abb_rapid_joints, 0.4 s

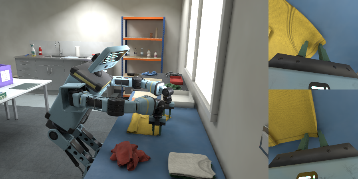R joints 126 31 -100 78 94 -82 -43, 610 -197 14, 0 0 -100, 100 -2 0, 32. L joints 123 8 -97 44 95 -84 -54, 679 110 15, 1 0 -100, 100 -1 1, 35. Torso joints 319. Base. Camera 631 -1428 662, -14 95 -27, 99 15 2
T_ROB_R: MoveAbsJ [125.9,30.7,-100.3,77.7,94.4,-82.3,-42.6], vmax, fine, tool0;
T_ROB_R: g_MoveTo 31.8;
T_ROB_L: MoveAbsJ [122.7,7.6,-97.2,43.7,94.9,-84.3,-54.3], vmax, fine, tool0;
T_ROB_L: g_MoveTo 34.7;
Set_torso [319.0];
Set_base [0.0,0.0,0.0];

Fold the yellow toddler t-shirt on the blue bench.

T_ROB_R: MoveAbsJ [125.7,31.3,-100.4,79.0,94.1,-82.0,-41.9], vmax, fine, tool0;
T_ROB_R: g_MoveTo 20.9;
T_ROB_L: MoveAbsJ [122.6,9.0,-97.3,46.9,94.7,-84.1,-52.7], vmax, fine, tool0;
T_ROB_L: g_MoveTo 22.9;
Set_base [-0.2,0.0,0.0];
